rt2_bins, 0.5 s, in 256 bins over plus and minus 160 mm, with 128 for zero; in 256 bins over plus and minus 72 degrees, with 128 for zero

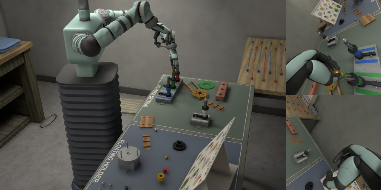R 457 -334 1392, 0 0 -100, 100 0 0, 14, tips 14 21 91, 14 58 92, 5 36 62. L 505 111 1080, 0 2 -100, -46 89 2, 6, tips 14 -31 104, 20 -49 105, 5 -49 105. Base. Camera 509 -1816 1952, -9 87 -49, 100 9 -3

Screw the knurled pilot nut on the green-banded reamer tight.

0 128 128 128 128 128 128 209 128 128 128 128 128 128 128 128 128 128 128 129 127 128 40 255 127 132 130 128 126 129 128 127 129 128 128 128
